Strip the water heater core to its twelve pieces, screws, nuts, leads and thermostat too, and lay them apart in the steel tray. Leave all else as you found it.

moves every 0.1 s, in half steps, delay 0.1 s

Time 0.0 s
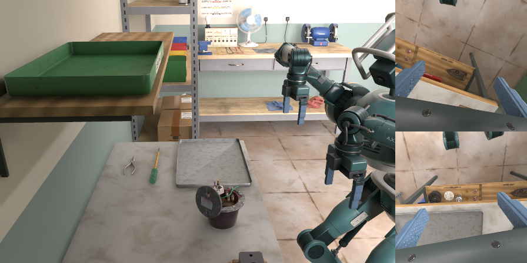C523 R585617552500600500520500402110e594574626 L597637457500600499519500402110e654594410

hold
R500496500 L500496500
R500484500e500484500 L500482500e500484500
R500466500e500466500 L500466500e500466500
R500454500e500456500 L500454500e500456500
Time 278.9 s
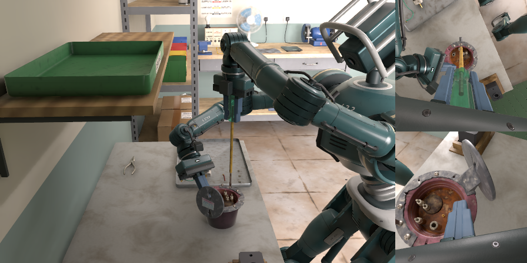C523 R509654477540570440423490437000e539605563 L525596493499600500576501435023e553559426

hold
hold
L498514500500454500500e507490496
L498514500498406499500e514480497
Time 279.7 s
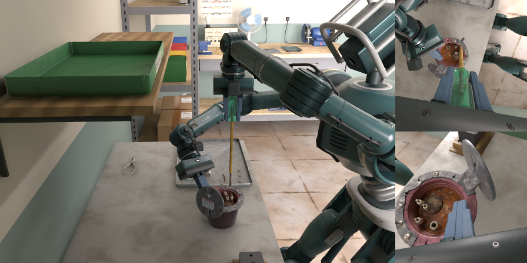C523 R509654477540570440423490437000e539605563 L525595493500600500600500508023e555554426

L499518502498388499500
L498518500500388498500e516476506
L498518500500388498500
L499518502500388498500
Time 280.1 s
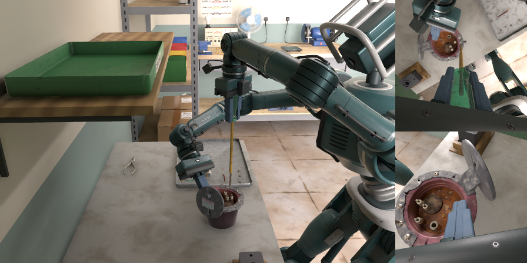C523 R509654477540570440423490437000e539606563 L525595493499600500562500578023e559549427

L497518503500388498500
L497518503500388498500
L496518501500388498500
L496518501500388498500e520474516
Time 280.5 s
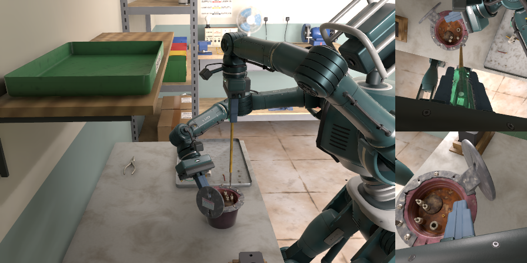C523 R509654477540570440423490437000e539606563 L525595494499600500484500599023e563543429

L497518503500388498500
R497512503 L499518502500396498500
L498518500500434498500
hold
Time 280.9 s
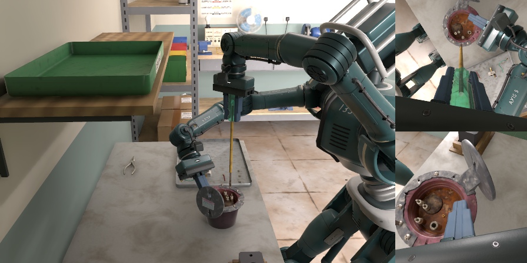C523 R509654477540570440423490437000e539605563 L525595494499600499417500556023e568538433

hold
hold
L498508500501542498500
L498498500501588498500
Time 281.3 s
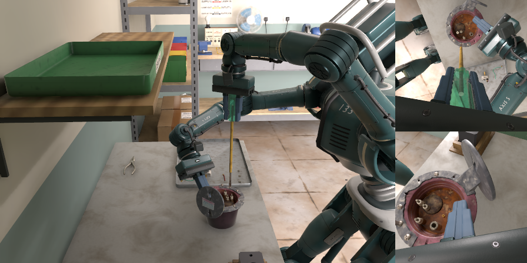C523 R509654477540570440423490437000e539605563 L525595494499600500412500548023e568537433

L498496499502602500500
L500496498502602500500
L502498500500602500500e483518490
L498500500500602500500
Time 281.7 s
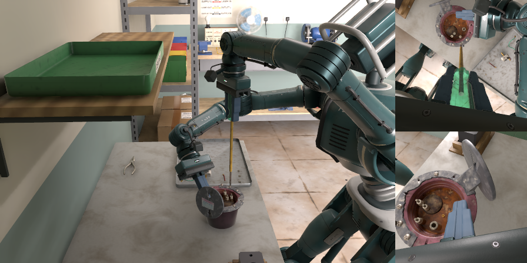C523 R509654477540570440423490437000e539606563 L525595494500600500465500594023e564542430

L500500498500604500500
L500500498502602500500
L498500499502602500500e485522491
L498502499502602500500
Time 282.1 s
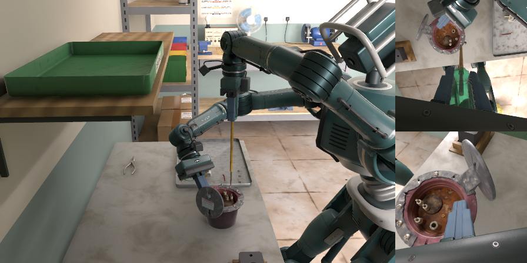C523 R509654477540570440423490437000e539605563 L525594494500600500542500591023e560547428

L498502499502602500500
L498500499500604500500
L498500499500604500500e489518499
L498502500502602500500
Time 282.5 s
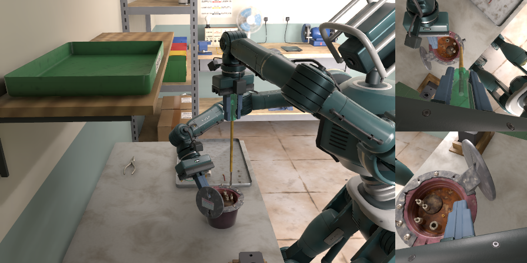C523 R509654477540569440423490437000e539605563 L525594493500600500597500525023e556553427

L498500500502602500500
L496500499500602500500
L496502501500602500500
L498504500502596500500e492514500
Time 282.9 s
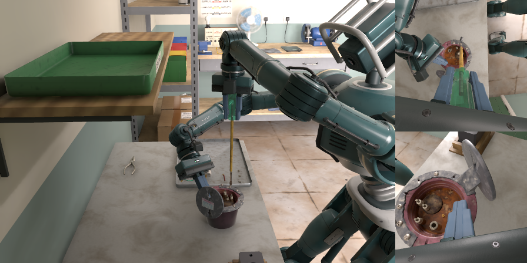C523 R509654477540569440423490437000e539605563 L525594493500600500591500458023e553557427

L498502500502560500500
hold
L498500500500502500500
hold
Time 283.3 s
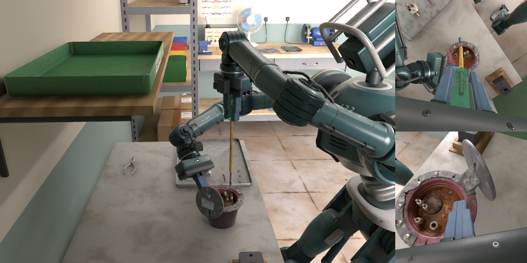C523 R509654477540570440423490437000e539605563 L525595493500600500562500422023e552559427

hold
L498502500500500500500
L498504500
L498504500
L498506499
L498508499
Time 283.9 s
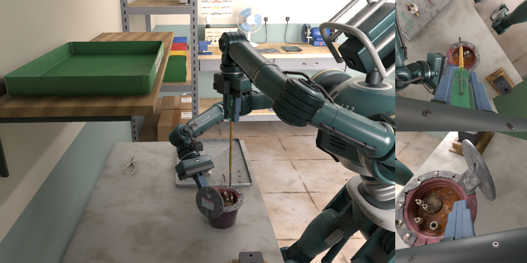C523 R509654477540569440423490437000e539605563 L524595493500600500562500422023e552559426

L498512500
L498512500498488500500
L498512500498476500500
L496512499498470500500
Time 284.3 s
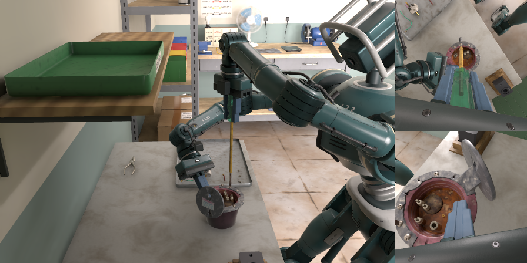C523 R509654477540570440423490437000e539605563 L525595493500600500565500424023e552559426

L496512499500472500500
L498512499500482500500
hold
hold
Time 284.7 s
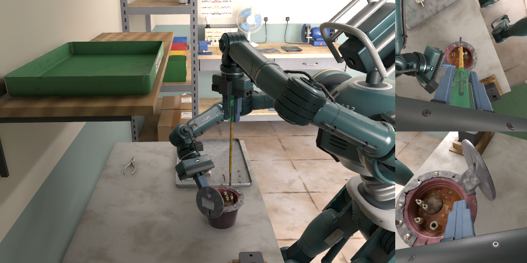C523 R509654477540570440423490437000e539605563 L525595493500600500578500437023e553559426

hold
L498514500498454499500
L498514500498408499500
L500516498498390499500
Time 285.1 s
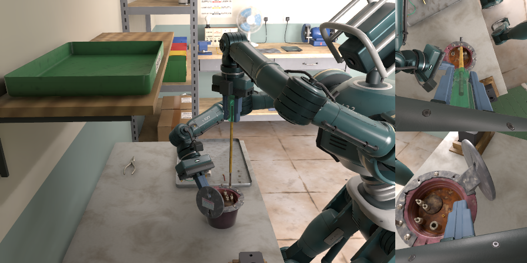C523 R509654477540570440423490437000e539605563 L525595493500600500586500448023e553558426

L500516498498388499500
L498516500498388499500e515478500
L498516500498388499500e515476502
L498518500498388499500e513480503
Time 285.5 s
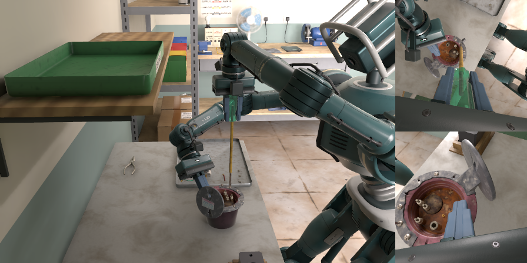C523 R509654477540570440423490437000e539605563 L525595493499600500596500528023e556553426

L498518500498390499500e514480505
L498518500498388499500e516478506
L498518500500388498500
L498518500500390498500
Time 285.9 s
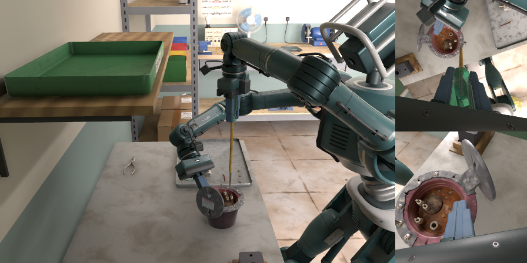C523 R509654477540570440423490437000e539606563 L525595494499600500544500590023e559548427

L499518502498388499500
L497518503500388498500
L496518501500388498500
L496518501500388498500e521476517
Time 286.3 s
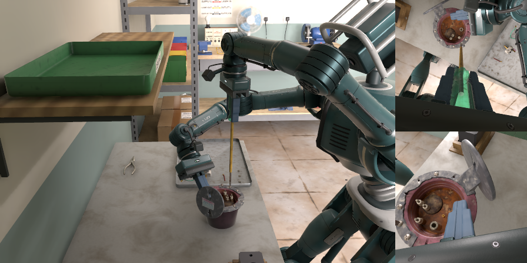C523 R509654477540570440423490437000e539606563 L525595494499600500464500593023e563542429

L496518501500396498500e521476519
L496518501500434498500
hold
L498518500
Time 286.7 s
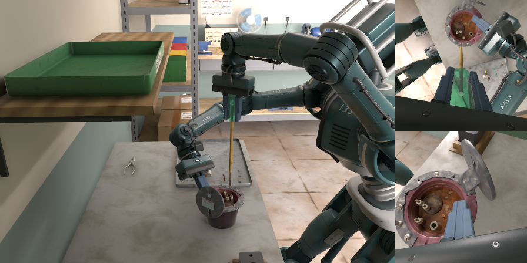C523 R509654477540570440423490437000e539606563 L525595494499600500413500549023e568538433

hold
L498516500500506498500
L498508500500542498500
L498498499501582498500
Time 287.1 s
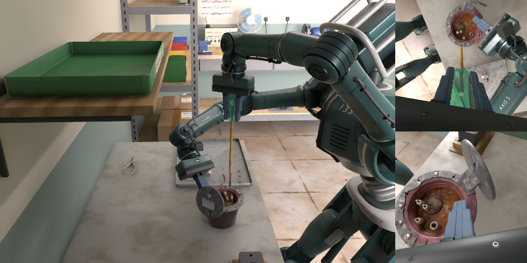C523 R509654477540570440423490437000e539606563 L525595494499600499416500554023e567538432

L500496498502600500500
L500496498502604500500
L500498498500604500500
L498500499500602500500e484518492
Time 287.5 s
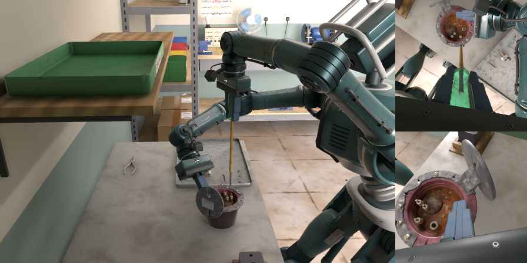C523 R509654477540570440423490437000e539606563 L525594494500600500466500594023e563543430

L498500500502602500500
L500500500502602500500
L498500499502602501500
L498500499500602502500
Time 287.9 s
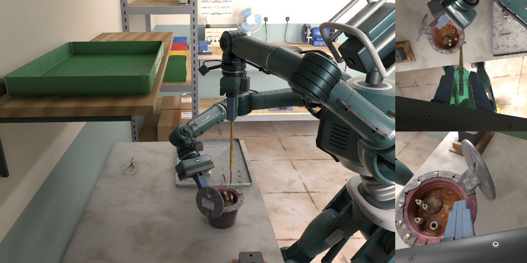C523 R509654477540570440423490437000e539605563 L525594494500600500542500591023e559548428

L500502498500604500500e489520497
L498502499500604500500
L498500499500602500500
L498500500502602500500
